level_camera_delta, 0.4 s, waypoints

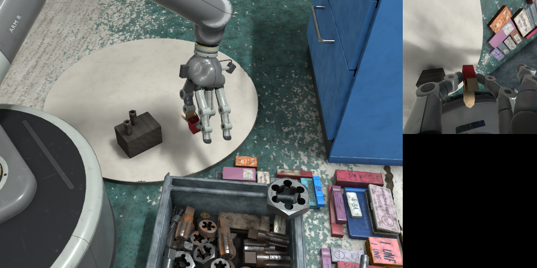R -18 784 814, -15 93 -33, 53 -21 -82, 23, tips 0 -26 175, 30 105 171, 0 21 177, -30 105 171. Camera 929, 0 72 69, 100 0 0

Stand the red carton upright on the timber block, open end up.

R411492530495516511485t500502499i500500500m500496499r500500500
